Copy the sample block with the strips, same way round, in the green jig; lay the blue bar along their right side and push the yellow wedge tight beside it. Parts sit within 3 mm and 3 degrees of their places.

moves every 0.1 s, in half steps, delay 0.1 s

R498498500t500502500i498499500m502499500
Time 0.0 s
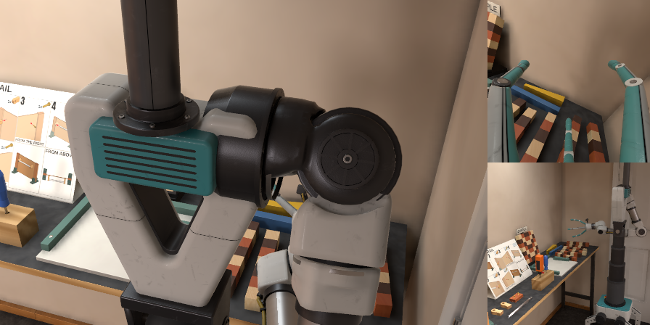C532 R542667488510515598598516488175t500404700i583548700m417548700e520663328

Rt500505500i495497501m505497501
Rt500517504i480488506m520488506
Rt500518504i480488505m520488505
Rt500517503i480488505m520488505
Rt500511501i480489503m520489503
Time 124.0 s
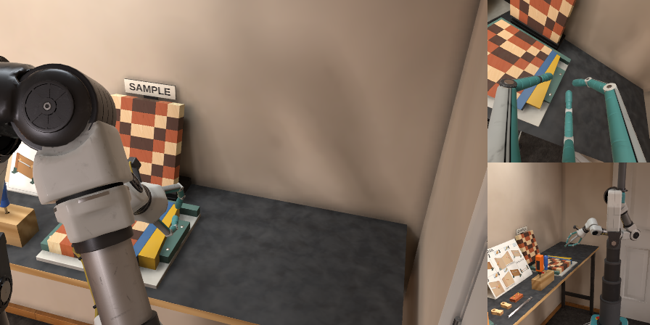C532 R465683485521567571596500472038t500455700i513508700m487508700e473658351

hold
hold
hold
hold
hold
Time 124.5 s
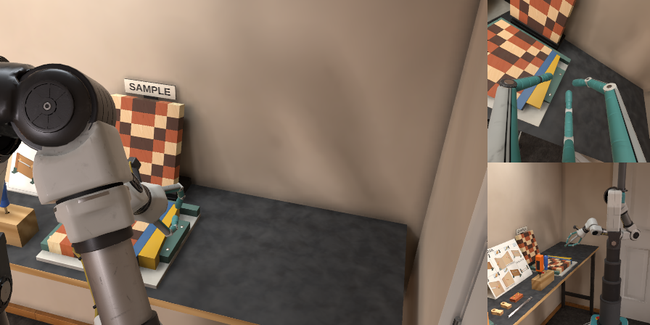C532 R465683485521567571596500472038t500455700i513508700m487508700e473658351

done
